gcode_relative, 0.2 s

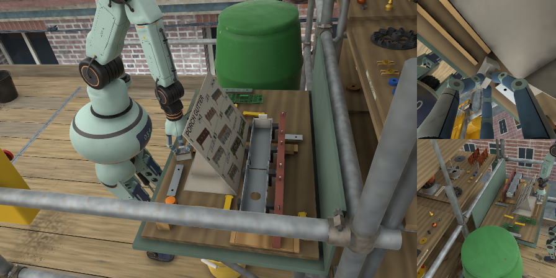R 270 -98 76, 0 1 -100, 29 -96 -1, 16, tips 0 -13 149, 15 10 148, -14 10 148. Base. Camera 622 -947 879, -21 73 -65, 98 18 -11

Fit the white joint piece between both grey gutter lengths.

G91 G1 X0.0 Y0.0 Z0.0 A0.0 B0.0 C0.0 S0.7
M100 (thumb) 0.0 1.2 -0.5
M100 (index) -0.3 -1.6 -0.4
M100 (middle) -0.1 -1.2 0.1
